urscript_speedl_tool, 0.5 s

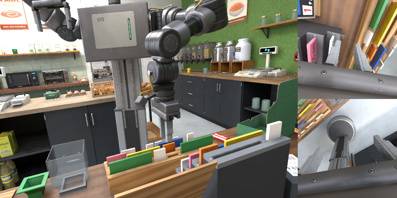R -366 -152 722, 0 100 0, -100 0 2, 110. L 38 247 504, 0 100 0, -36 0 93, 30. Base. Camera 447, -2 23 97, 100 8 0

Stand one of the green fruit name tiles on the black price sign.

speedl(in_tool([0.000, 0.000, 0.000, 0.00, 0.00, 0.00]), a=5) # right
rq_move(0) # right
speedl(in_tool([0.145, 0.120, 0.083, 0.00, 0.00, 0.00]), a=5) # left
rq_move(186) # left
set_base([0.000, 0.000, 0.000])
